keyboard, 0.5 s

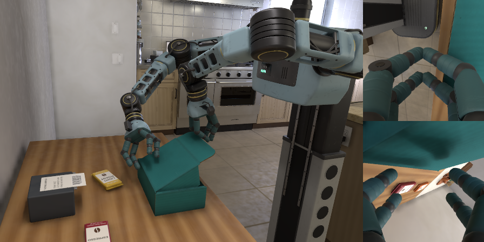R -99 377 823, 30 57 -77, 77 -62 -16, 62, tips 18 -39 131, 19 39 131, -19 39 131, -19 -38 131. L 99 318 898, 27 96 10, -89 29 -34, 0, tips 18 5 131, 19 -6 131, -19 -6 131, -19 5 130. Base. Camera 484, 2 29 96, 100 -5 0

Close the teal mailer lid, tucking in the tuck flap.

R> d10 f8 s10 L> a1 f39 k7 j19
